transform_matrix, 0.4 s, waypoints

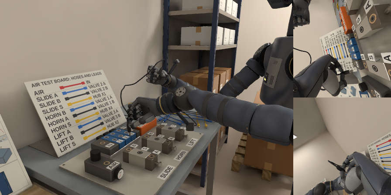R 563 67 1121, -32 95 6, 86 26 44, 0, tips 17 36 105, 19 56 107, 7 45 62, -10 43 56, -22 42 51. L 641 293 979, 79 36 -50, -42 91 0, 1, tips 18 -35 106, 18 -57 109, 6 -45 62, -10 -43 56, -22 -42 51. Base. Camera 449 938 1251, 18 -95 -25, -98 -19 0
right matrix: -0.399 0.861 -0.315 0.563 -0.190 0.259 0.947 0.067 0.897 0.438 0.060 1.121; gripper: 0.000; thumb: 0.017 0.036 0.105; index: 0.019 0.056 0.107; middle: 0.007 0.045 0.062; ring: -0.010 0.043 0.056; little: -0.022 0.042 0.051
left matrix: -0.453 -0.420 0.786 0.641 -0.212 0.908 0.363 0.293 -0.866 -0.002 -0.500 0.979; gripper: 0.001; thumb: 0.018 -0.035 0.106; index: 0.018 -0.057 0.109; middle: 0.006 -0.045 0.062; ring: -0.010 -0.043 0.056; little: -0.022 -0.042 0.051
base: 0.000 0.000 0.000

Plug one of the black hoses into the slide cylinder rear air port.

right matrix: -0.401 0.860 -0.316 0.562 -0.192 0.259 0.947 0.066 0.896 0.440 0.061 1.122; thumb: 0.020 0.054 0.094; index: 0.023 0.038 0.095; middle: 0.007 0.045 0.063; little: -0.021 0.042 0.051
left matrix: -0.450 -0.425 0.785 0.641 -0.205 0.905 0.373 0.294 -0.869 0.007 -0.494 0.933; gripper: 0.000; thumb: 0.019 -0.046 0.100; index: 0.020 -0.046 0.102; middle: 0.006 -0.046 0.061; ring: -0.010 -0.044 0.055; little: -0.022 -0.042 0.050
